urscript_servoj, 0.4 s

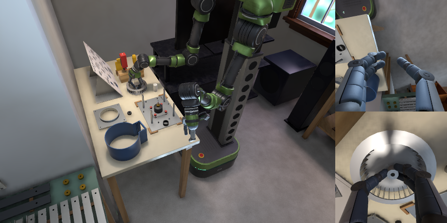R joints 6 2 99 -16 -65 -155, 536 -299 824, 0 0 -100, -87 50 0, 12, tips 0 -14 144, 12 14 146, -12 16 146. L joints 19 15 120 -35 -107 -141, 483 420 1030, 0 0 -100, 23 97 0, 25, tips 0 22 146, 12 -20 147, -12 -20 147. Torso joints 644. Base. Camera 852 984 1867, -29 -64 -71, -91 40 1
servoj([0.1095, 0.0412, 1.7317, -0.2867, -1.1349, -2.6980]) # right
rq_move(231) # right
set_thumb([0.000, -0.014, 0.144]) # right
set_index([0.012, 0.014, 0.146]) # right
set_middle([-0.012, 0.016, 0.146]) # right
servoj([0.3280, 0.2701, 2.0886, -0.6057, -1.8756, -2.4610]) # left
rq_move(205) # left
set_thumb([0.000, 0.022, 0.146]) # left
set_index([0.012, -0.020, 0.147]) # left
set_middle([-0.012, -0.020, 0.147]) # left
set_torso([0.644])
set_base([0.000, 0.000, 0.0000])

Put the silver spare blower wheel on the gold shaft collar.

servoj([0.0761, 0.0465, 1.8463, -0.2925, -1.2568, -2.7059]) # right
rq_move(255) # right
set_thumb([0.000, 0.007, 0.134]) # right
set_index([0.012, -0.002, 0.139]) # right
set_middle([-0.012, -0.003, 0.138]) # right
rq_move(204) # left
set_middle([-0.012, -0.021, 0.147]) # left
set_base([0.000, 0.000, -0.0001])
